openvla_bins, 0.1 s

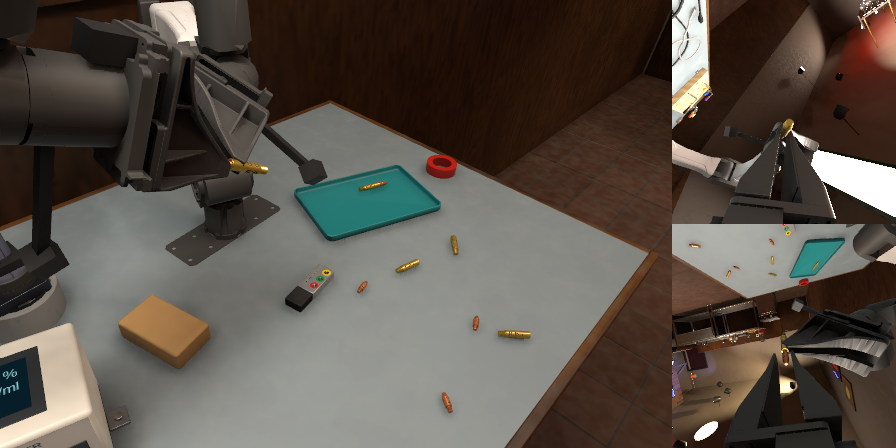R -105 -50 414, 66 -9 74, -68 -49 55, 19. L -88 -57 445, -1 50 -86, 57 -71 -42, 9. Camera 527, 5 -78 -62

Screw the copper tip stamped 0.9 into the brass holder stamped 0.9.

129 128 128 100 127 93 64 128 128 128 128 128 128 13
